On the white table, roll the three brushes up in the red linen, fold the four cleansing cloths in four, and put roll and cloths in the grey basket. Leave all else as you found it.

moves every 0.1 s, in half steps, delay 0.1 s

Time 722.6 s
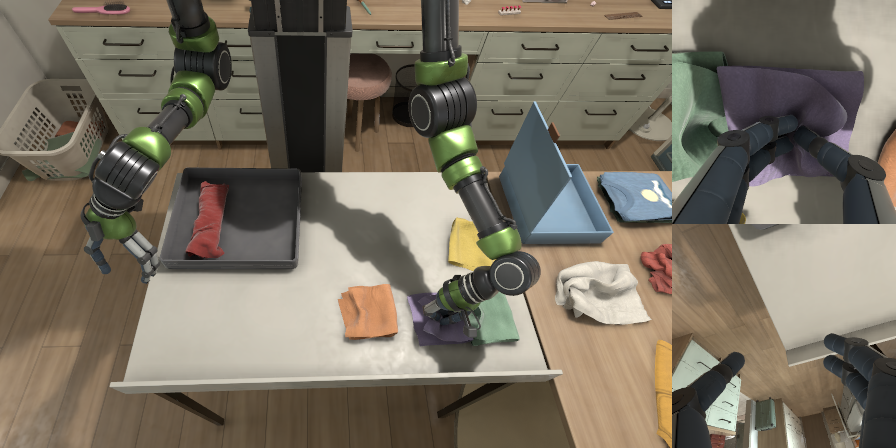C556 R403674332501591458598491484077t500452645i512546646m488546646e434628438 L573709322500600500400500497000t500518644i512504644m488503644e559619396

hold
hold
L498502503t500492497i500503498m500504498
L493502502t500501500i500488502m500489502
L489502504t500510502i500476503m500472503
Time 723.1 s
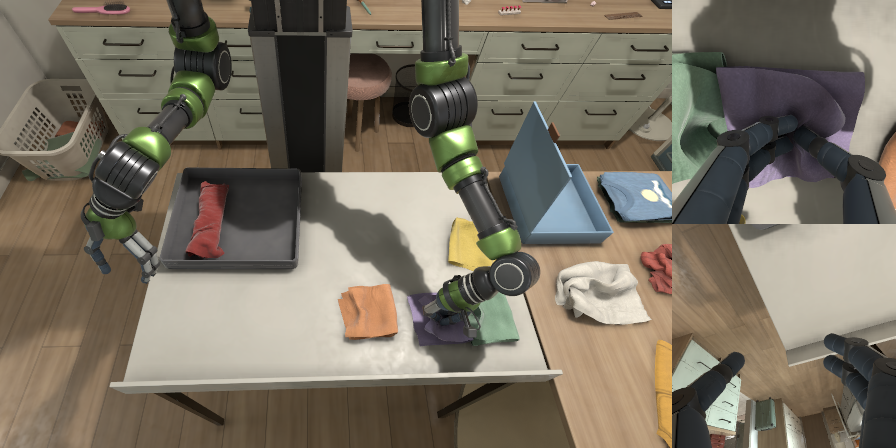C556 R403674332501591458598491484077t500452645i512546646m488546646e434628438 L573709322500600500400500497000t500518643i512504644m488503645e559619396

L485502503t500514502i500471502m500468502
L483502502t500516502i500473501m500470501
L483502502t500513501i500473500m500475499
L483502502t500509501i500478500m500481500
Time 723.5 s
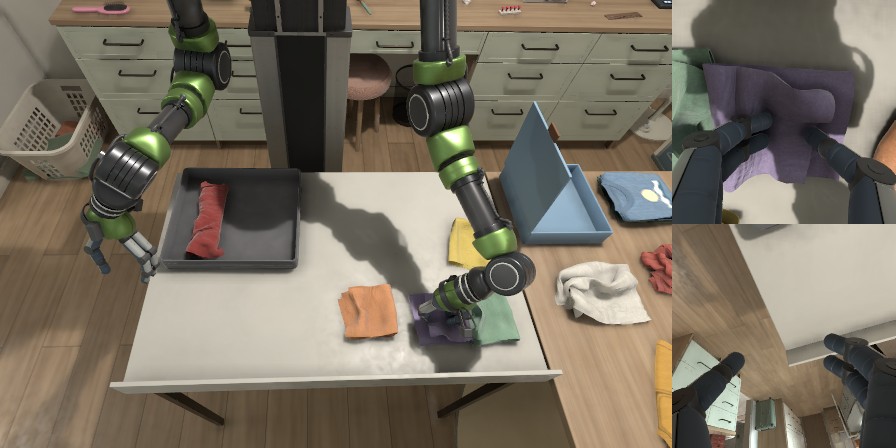C556 R403674332501591458598491484077t500452645i512546646m488546646e434628438 L570709322500600500400500497042t500532645i512474645m488472646e558620397

L483502502t500502501i500483500m500486500
L483502502t500499500i500493501m500494501
L480500502t500494498i500508500m500506500
L480502502t500489497i500516499m500513499
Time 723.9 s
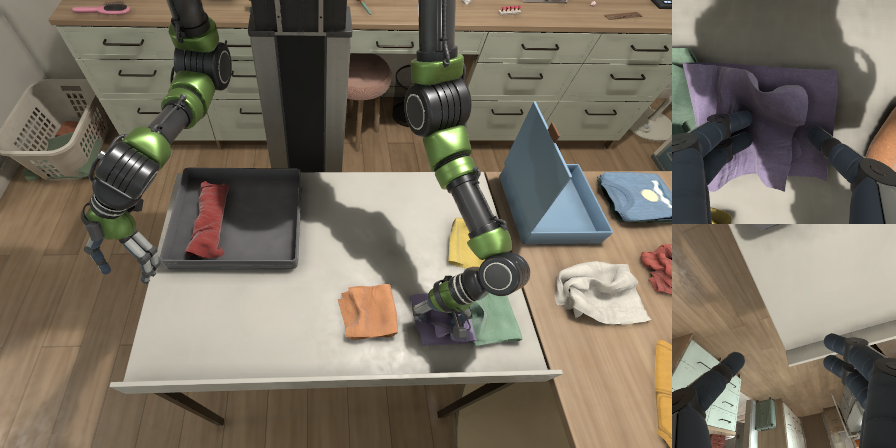C556 R403674332501591458598491484077t500452645i512546646m488546646e434628438 L567709322501600500400501497051t500531645i512462646m488462646e556620397

L480502502t500487496i500518498m500516498
L485502503i500514499m500513499
L488500503t500495500
Lt500500502i500503501m500503501
